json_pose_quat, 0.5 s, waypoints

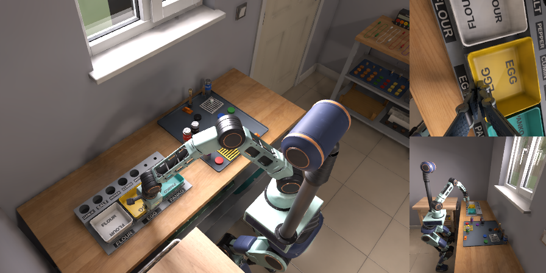R 439 407 56, 21 -1 -98, 98 -4 21, 2. Base. Camera -187 792 1364, 42 -50 -76, -74 -67 4
{"arm": {"position": [0.439, 0.407, 0.056], "rotation": [0.074, 0.717, 0.690, 0.072], "gripper": 0.002}, "base": [0.000, 0.000, 0.000]}

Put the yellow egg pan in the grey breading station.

{"arm": {"position": [0.438, 0.408, 0.051], "gripper": 0.015}}
